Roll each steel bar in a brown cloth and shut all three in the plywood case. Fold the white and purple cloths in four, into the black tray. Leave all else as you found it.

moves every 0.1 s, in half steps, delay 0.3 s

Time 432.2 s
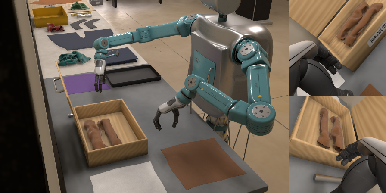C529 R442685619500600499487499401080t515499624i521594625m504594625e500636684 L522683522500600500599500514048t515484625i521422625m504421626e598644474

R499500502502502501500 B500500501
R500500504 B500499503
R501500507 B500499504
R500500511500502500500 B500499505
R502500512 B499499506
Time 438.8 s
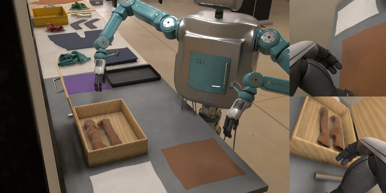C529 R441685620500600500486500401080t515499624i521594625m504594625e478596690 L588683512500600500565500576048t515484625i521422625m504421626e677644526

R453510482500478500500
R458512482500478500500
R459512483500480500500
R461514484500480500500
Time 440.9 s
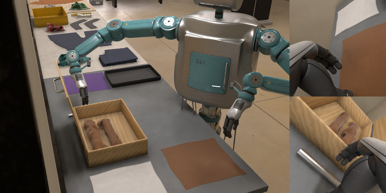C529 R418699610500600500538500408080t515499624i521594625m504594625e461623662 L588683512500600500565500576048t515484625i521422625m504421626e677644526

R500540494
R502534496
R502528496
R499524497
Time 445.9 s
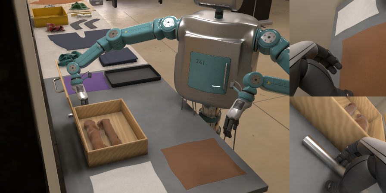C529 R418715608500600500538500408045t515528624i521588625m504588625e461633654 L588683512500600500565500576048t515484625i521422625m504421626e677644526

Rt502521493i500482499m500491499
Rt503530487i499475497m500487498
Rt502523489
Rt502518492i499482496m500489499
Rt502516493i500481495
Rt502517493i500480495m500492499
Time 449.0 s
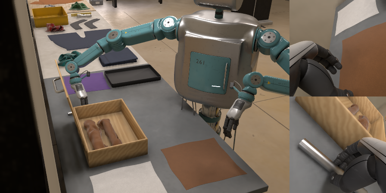C529 R416715611500600500542500409020t517544620i521578625m504579625e461634653 L588683512500600500565500576048t515484625i521422625m504421626e677644526

R503500493m500499500
R503500488t500495501i500502500
R504500486t499484503i500500501
R505502487t499479504i500498501
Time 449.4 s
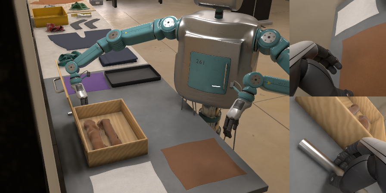C529 R417715611500600500541500409023t517542620i521580624m504580625e461634653 L588683512500600500565500576048t515484625i521422625m504421626e677644526

R503500493t499481503i500496500
Rt499490501
Rm500498500
Ri500499500m500497500
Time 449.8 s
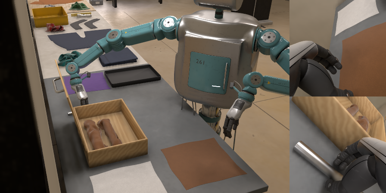C529 R417715608500600500542500409041t516523624i521578625m504579625e461634652 L588683512500600500565500576048t515484625i521422625m504421626e677644526

Ri500497500m500496500
R501502498t500502500i500496500m500496500
R502502494500496500500t500501500i499500500m499500500
Rt501510499i499495500m500498500
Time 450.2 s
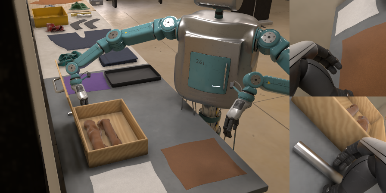C529 R417715608500600500542500409042t515519624i521576625m504576625e461634652 L588683512500600500565500576048t515484625i521422625m504421626e677644526

R503502497500496500500t501519496i499489498m500495499
Rt502523494i500486497m500492498
Rt499493502i501502501m500499501
Rt499485503i501507502m500502501
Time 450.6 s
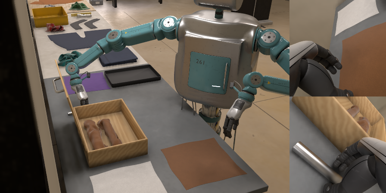C529 R418715608500600500543500410034t516524624i521573625m504574625e461634652 L588683512500600500565500576048t515484625i521422625m504421626e677644526

R500500500t499489503i500505502m500500502
Rt500497500m500496500
Rt500501500m500495500
Rm500494500
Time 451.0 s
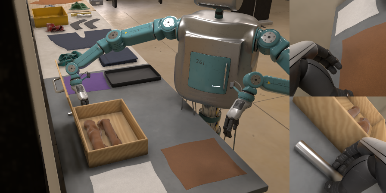C529 R418715608500600500544500410032t515524624i521570625m504571625e461634652 L588683512500600500565500576048t515484625i521422625m504421626e677644526

Rm500495500
Rm500498500
Rt501513497i500490498m500496498
Rt502526492i500482495m500492497
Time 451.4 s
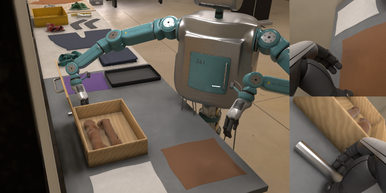C529 R418715608500600500544500410029t515524624i521570626m504565626e461634652 L588683512500600500565500576048t515484625i521422625m504421626e677644526

Rt503534486i499476491m500489495
Rt503526489i499482493
Rt503527488i499480492m501488495
Rt503527488
hold
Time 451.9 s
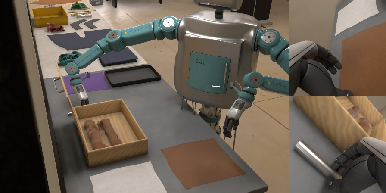C529 R418715608500600500544500410014t516534622i521563624m504563624e461634652 L588683512500600500565500576048t515484625i521422625m504421626e677644526

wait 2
R499498502
R499496502
R499494502
R500492500
R500488500
R500488500
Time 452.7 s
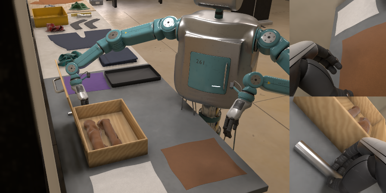C529 R418715608500600500544500410014t516534623i521563624m505563625e461634652 L588683512500600500565500576048t515484625i521422625m504421626e677644526

R499488502
R499488502
R499484502
R499484502
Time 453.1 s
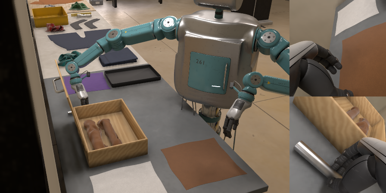C529 R418714608500600500544500410014t516534623i521562624m505563625e461633653 L588683512500600500565500576048t515484625i521422625m504421626e677644526

hold
hold
hold
hold
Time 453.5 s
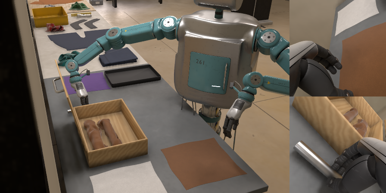C529 R418711609500600500544500410014t516534623i521562624m505563625e461631654 L588683512500600500565500576048t515484625i521422625m504421626e677644526

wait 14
B500502498
B499508492
Rt504528487i499481493 B498517484
B497526476
B496534469
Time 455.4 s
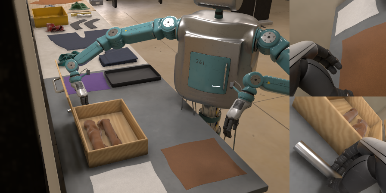C529 R418711609500600500543500410014t516534623i521562624m505563625e462631655 L588683512500600500565500576048t515484625i521422625m504421626e677644524

B496542462
B496548456
B496554450
B495559446
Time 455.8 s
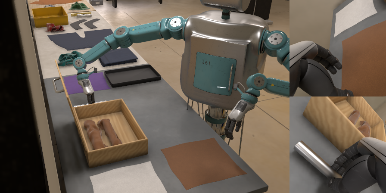C529 R429711619500600500536500407014t516534623i521562625m505562625e480631661 L590683507500600500571500570048t515484625i521422625m504421626e681644511

B495562442
B495565440
B495567438
B496567438
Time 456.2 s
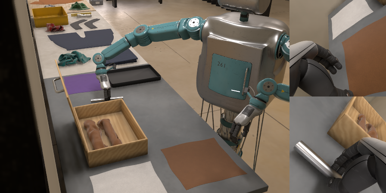C529 R450711632500600500523500403014t516534623i521562625m505562625e502631667 L594683500500600500580500560048t515484625i521422625m504421626e684644493

B496566439
B495564440
B495561443
B496556447
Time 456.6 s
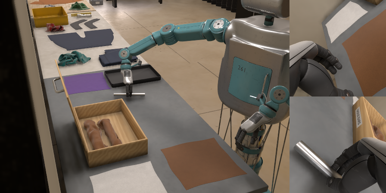C529 R485711647500600500501500400014t516534623i521562625m505562625e548631670 L597683487500600500591500541048t515484625i521422625m504421626e683644457

B496551452
B496545458
B496538465
B497530472
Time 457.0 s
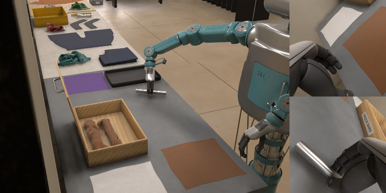C529 R512711653500600500486500401014t516534623i521562625m505562625e573631667 L598683477500600500596500526048t515484625i521422625m504421626e679644438

B498522479
B498514487
hold
hold
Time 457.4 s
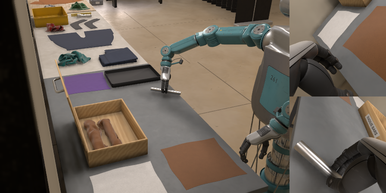C529 R532711655500600500474500403014t517534623i521562625m505562625e595631661 L597683470500600500599500515048t515484625i521422625m504421626e674644422

hold
hold
hold
hold
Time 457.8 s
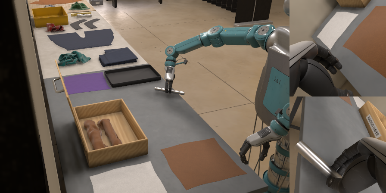C529 R536711655500600500472500404014t517534623i521562625m505562625e599631660 L597683469500600500599500513048t515484625i521422625m504421626e673644419

hold
hold
R500496478500504500500
R501494457500506500500
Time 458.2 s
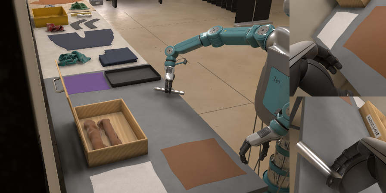C529 R536711655500600500472500404014t517534623i521562625m505562625e599631660 L597683469500600500599500513048t515484625i521422625m504421626e673644419

R501492446500508500500
R501492446500508500500
R501492446500508500500
R501492446497508501500
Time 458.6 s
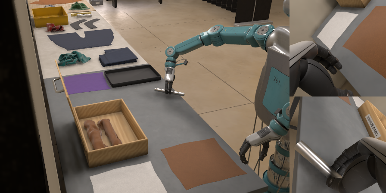C529 R536711651500600500470500405014t517534623i521562625m505562625e600630661 L597683469500600500599500513048t515484625i521422625m504421626e673644419

R502492444497508501500
R504494445500508500500
R504494445500508500500
R505494446500506500500
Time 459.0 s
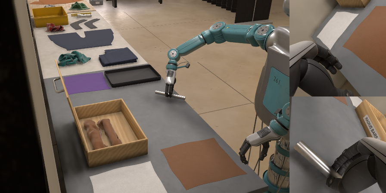C529 R536710639500600500464500407014t517534623i521562625m505562625e603627664 L597683469500600500599500513048t515484625i521422625m504421626e673644419

R505494446498506499500
R507496447497508501500
R509496447499510502500
R510496446500510500500
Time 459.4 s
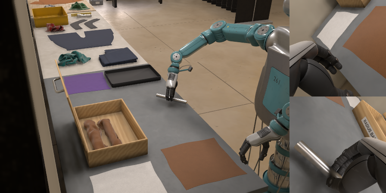C529 R537709626500600501459501409014t517534623i521562625m505562625e604626664 L597683469500600500599500513048t515484625i521422625m504421626e672644419

R510496446500510500500
R511498444500510500500t502528487i499481492m500489496
R512498444500512500500
R511496444498512499500e488496493
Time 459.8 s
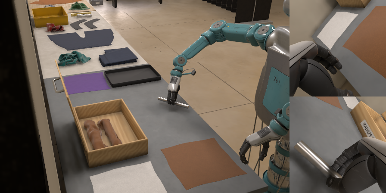C529 R539709615500600500452500412014t517534623i521562625m505562625e603625664 L597683469500600500599500513048t515484625i521422625m504421626e672644419

R511496444498510499500
R511496444500510500500
R512498444500512500500
R512498444500512500500
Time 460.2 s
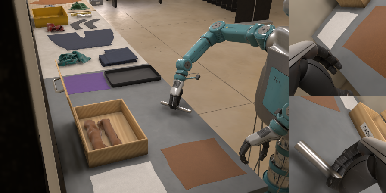C529 R541709604500600500446500416014t516534623i521562625m504562625e601626663 L597683469500600500599500513048t515484625i521422625m504421626e672644419

R512498444500512500500
R511496442500510500500
R511496442498510499500
R513496443497512501500
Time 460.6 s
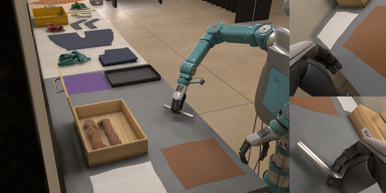C529 R543709592500600500440500420014t516534623i521562625m504562625e598627660 L597683469500600500599500513048t515484625i521422625m504421626e672644419

R513498443499512502500
R513498443500512500500
R513498443500512500500
R513496443500510500500
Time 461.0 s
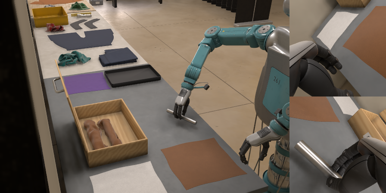C529 R546709579500600500433500426014t516534623i521562625m504562625e594633655 L597683469500600500599500513048t515484625i521422625m504421626e672644419

R516498442500510500500e477522462
R514498441500510500500
R514498441500510500500
R516498442500512500500
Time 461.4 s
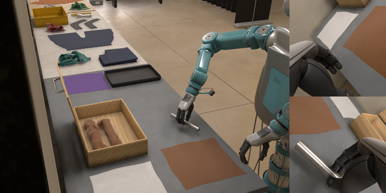C529 R549709568500600500427500431014t516534623i521562625m504562625e591638650 L597683469500600500599500513048t515484625i521422625m504421626e672644419

R516498442499512502500
R516498442499510502500
R518498442500510500500
R518498441500510500500e483524443
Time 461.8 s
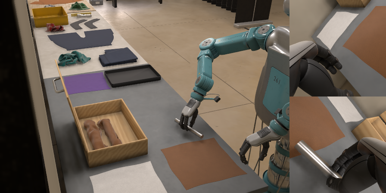C529 R552709554500600500421500439014t516534623i521562625m504562625e585645638 L597683469500600500599500513048t515484625i521422625m504421626e673644419

R517498440500510500500e484522441
R517498440500510500500e489522439
R518498441500512500500e494522437
R520500441500512500500e497520436
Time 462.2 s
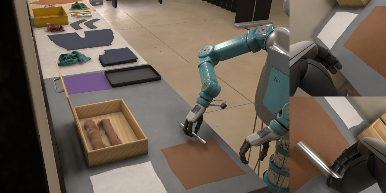C529 R556710541500600500417500445014t516534623i521562625m504562625e582651626 L597683469500600500599500513048t515484625i521422625m504421626e672644419

R521500439500510500500e497520434
R519498439500510500500e500518433
R519498439500510500500e503516432
R521498439499510502500e507514431
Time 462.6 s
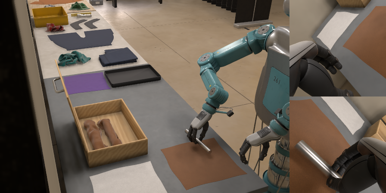C529 R559710530500600500413500451014t516534623i521562625m504562625e582654616 L597683469500600500599500513048t515484625i521422625m504421626e673644419

R521500439499510502500e510512430
R520498441500510500500e510510435
R514498462500506500500e507504457
hold
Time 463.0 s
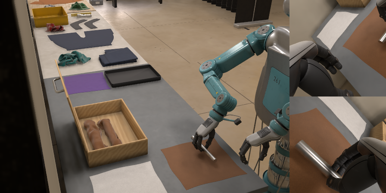C529 R564710517500600500409500458014t516534623i521562625m504562625e582658601 L597683469500600500599500513048t515484625i521422625m504421626e672644419

hold
hold
hold
R500502500
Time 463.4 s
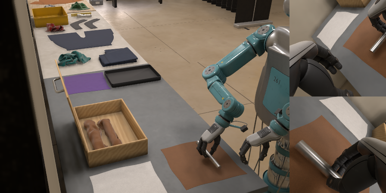C529 R566710509500600500407500462014t516534623i521562625m504562625e584659592 L597683469500600500599500513048t515484625i521422625m504421626e673644419

R500508500
R500512500
R501512498t501528487m500489494
R501510498
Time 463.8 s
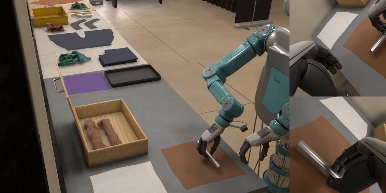C529 R566711509500600500407500462014t516534623i521562625m504562625e584659592 L597683469500600500599500513048t515484625i521422625m504421626e673644419

R500508500
R500504500
hold
hold
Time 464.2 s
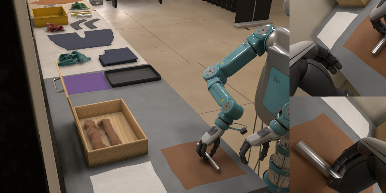C529 R566714509500600500407500462014t515534623i521562625m504562625e585661592 L597683469500600500599500513048t515484625i521422625m504421626e673644419

R502498501
hold
hold
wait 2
R500500500t501521492i500486495m501492497
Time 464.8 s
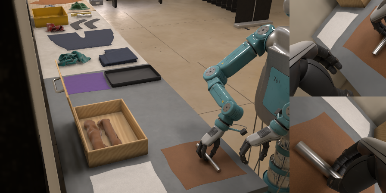C529 R567715509500600500407500462014t515534623i521562625m504562625e585661592 L597683469500600500599500513048t515484625i521422625m504421626e673644419

Rt500507498i500495499m500497499
Rt500499500i500501500m500501500
Rt500499500i499501500
Rt500499500i500501500m500501500
hold
R500500500t500498500i500503500m500503500
Rt500497499
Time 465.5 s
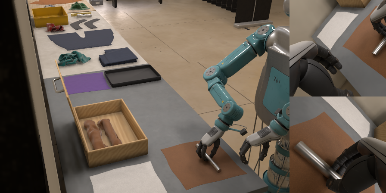C529 R567715509500600500407500462018t515531623i521564625m504564625e585661592 L597683469500600500599500513048t515484625i521422625m504421626e673644419

hold
Rt500497501m500501500
Rt500495501i500503500m500504500
Rt500495501
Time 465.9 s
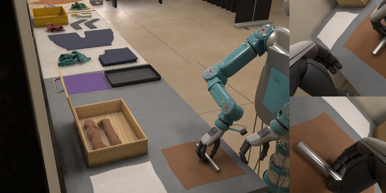C529 R567715509500600500407500462023t515529623i521567625m504567625e585661592 L597683469500600500599500513048t515484625i521422625m504421626e673644419

R500498500t500497501
Rt500498501i500501500
Rt500497500i500503500m500503500
Rt500497500
